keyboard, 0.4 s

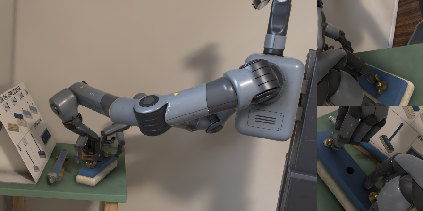R -130 461 1331, 1 100 -1, -100 0 -7, 22, tips 17 20 123, 26 73 125, 6 44 75, -13 40 67. L -198 453 1214, -4 100 -5, -72 -6 -69, 22, tips 17 -20 123, 26 -74 126, 6 -44 75, -13 -40 67. Base. Camera 527, 2 19 98, 99 -11 0

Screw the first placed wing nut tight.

R> z2 L> d4 s6 i1 q16 l1 x1
